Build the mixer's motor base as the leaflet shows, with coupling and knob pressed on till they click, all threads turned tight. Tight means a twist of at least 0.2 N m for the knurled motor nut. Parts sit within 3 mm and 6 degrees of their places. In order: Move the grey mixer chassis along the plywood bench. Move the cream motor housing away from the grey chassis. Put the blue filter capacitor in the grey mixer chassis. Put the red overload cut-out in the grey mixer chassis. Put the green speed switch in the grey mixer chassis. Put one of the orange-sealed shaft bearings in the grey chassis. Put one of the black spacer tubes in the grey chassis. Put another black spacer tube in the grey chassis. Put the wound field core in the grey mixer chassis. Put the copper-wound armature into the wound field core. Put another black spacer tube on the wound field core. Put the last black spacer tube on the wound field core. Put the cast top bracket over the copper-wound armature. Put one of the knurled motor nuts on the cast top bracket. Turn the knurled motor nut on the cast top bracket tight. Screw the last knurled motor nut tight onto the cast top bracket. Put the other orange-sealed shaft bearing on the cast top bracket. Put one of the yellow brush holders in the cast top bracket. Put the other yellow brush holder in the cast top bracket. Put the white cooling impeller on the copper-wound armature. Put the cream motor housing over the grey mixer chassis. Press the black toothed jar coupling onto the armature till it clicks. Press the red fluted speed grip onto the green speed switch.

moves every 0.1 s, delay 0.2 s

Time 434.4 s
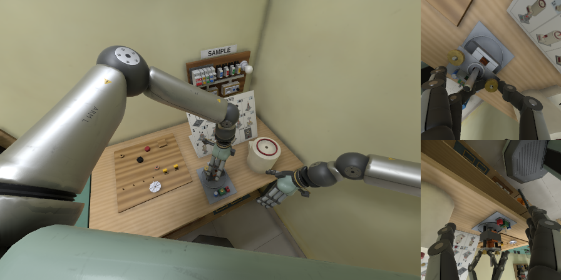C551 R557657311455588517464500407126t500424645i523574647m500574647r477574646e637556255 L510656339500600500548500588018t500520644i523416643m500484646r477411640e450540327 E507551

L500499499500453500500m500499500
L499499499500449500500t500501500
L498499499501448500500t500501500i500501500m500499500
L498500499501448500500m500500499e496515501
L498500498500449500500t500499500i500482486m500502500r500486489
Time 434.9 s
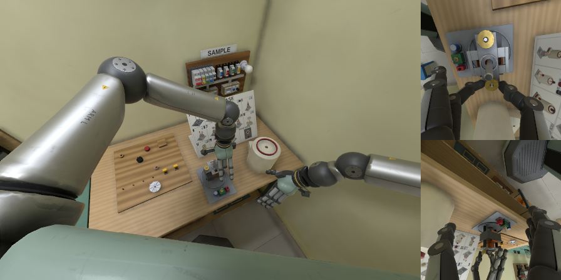C551 R556657311455588517464500407126t500424645i523574647m500574647r477574646e637556255 L510656339500600500470500595023t500522645i523415643m500482646r477411640e446546328 E507551

L498499499500450500500t500494498i500484489m500509497r500488491
L499499499500455500500t500489496i500494496m500516494r500494496
L499499499500483500500t500488496i500507505m500518493r500504503
L499499499500514500500i500506505r500507506e504494500
L499499499500536500500t500491497i500507504m500514495r500506505
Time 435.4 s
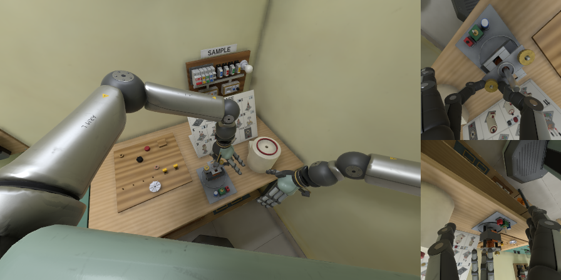C551 R557657311455588517464500407126t500424645i523574647m500574647r477574646e637556255 L510656339500600500408500539019t500521644i523404635m500484646r477402633e443554329 E507551

L499499499500547500500t500491497i500506504r500504503
L499499499500550500500t500490497m500516494e507485499
L499499499500551500500t500489496i500506503m500517493
L499499499500552500500i500503502r500501501
L500499499500551500500i500503501
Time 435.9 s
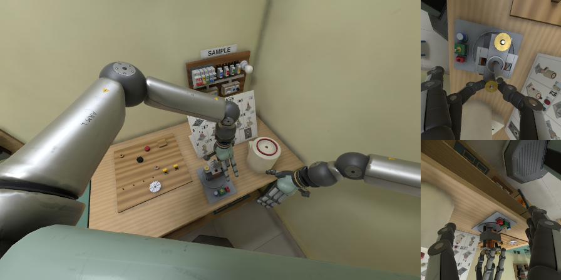C551 R557657311455588517464500407126t500424645i523574647m500574647r477574646e637556255 L510656339500600500459500591018t500520644i523413641m500484646r477410639e446549328 E507551

L500499499500551500500i500503501e510484497
L500499499500546500500t500491497i500501500m500513495
L500499499500517500500t500497499i500498500m500505498
L500499499500486499500t500501500m500499500
L499499499500464499500i500499500
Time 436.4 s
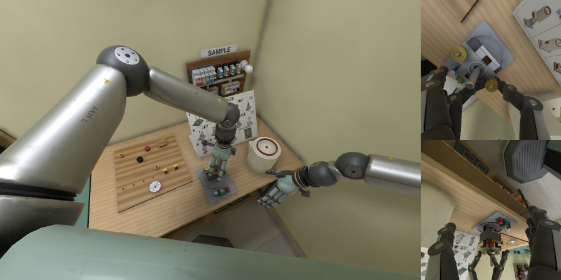C551 R557657311455588517464500407126t500424645i523574647m500574647r477574646e637556255 L510656339499600500543500590018t500520644i523418643m500484646r477411640e450540327 E507551

L499499499500453499500t500501500
L498499499500449500500t500501500i500498498m500500499e494515502
L498499499500449500500i500497498
L499499499500448500500i500498498
L498500499500449500500i500480485m500499501r500486489
